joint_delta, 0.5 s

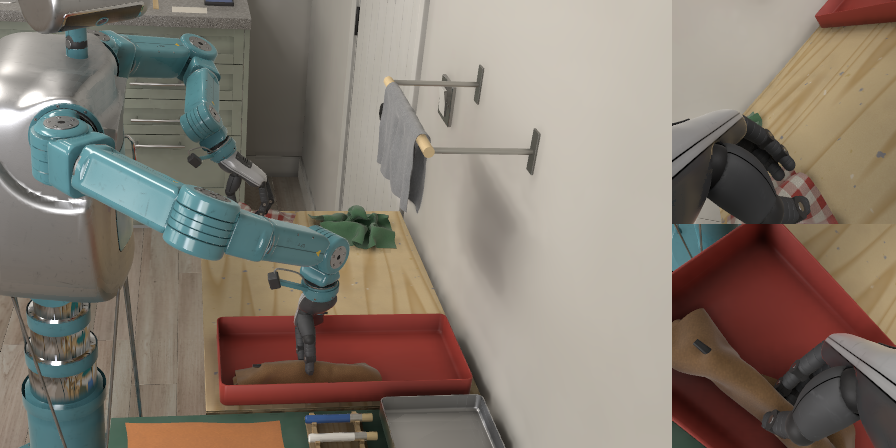R joints 96 49 -116 90 90 -62 -49, 469 -336 36, 1 -59 -81, -1 81 -59, 8, tips 15 34 124, 21 55 125, 4 58 125. L joints 80 50 -101 139 28 -80 88, 386 144 93, 0 0 -100, -99 16 0, 29, tips 15 -25 124, 21 -69 125, 4 -69 125. Torso joints 320. Base. Camera 262 -1662 1019, 15 87 -46, 99 -14 8

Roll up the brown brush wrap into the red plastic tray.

R492500496485493501490498t500502500i500499499m500499499 L500500500500500500500501t500500500i500500500m500500500
